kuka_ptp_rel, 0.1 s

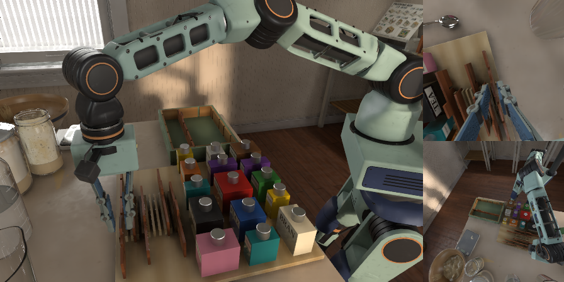R joints -19 66 48 51 -44 77 -65, 557 408 77, 0 0 -100, 86 50 0, 19. Torso joints 426. Base. Camera 291 762 480, 21 -85 -49, -97 -25 2

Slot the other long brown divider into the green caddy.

PTP_REL {A1 -0.03, A2 0.06, A3 -0.01, A4 0.03, A5 -0.03, A6 -0.07, A7 0.06}
